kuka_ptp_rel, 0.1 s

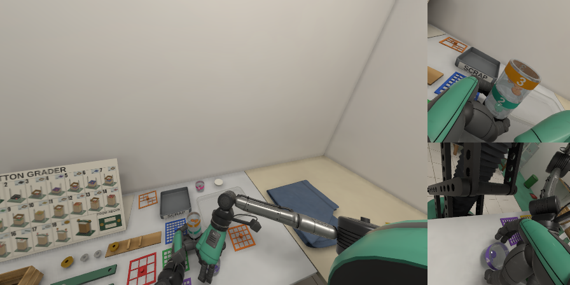R joints 27 47 -49 107 85 -83 -84, 300 -128 39, 0 0 -100, -59 81 0, 59, tips 15 10 124, 24 83 126, 6 84 126, -10 40 66, -22 39 60. L joints 16 22 -66 96 -46 -32 151, 417 -114 45, 30 -86 -40, -94 -33 0, 25, tips 16 -25 123, 24 -62 124, 7 -67 124, -11 -44 55, -22 -42 51. Torso joints 332. Base. Camera 105 -35 616, 80 -35 -48, -39 -92 2

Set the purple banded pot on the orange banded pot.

R: GRIP(48.2)
L: GRIP(9.8)
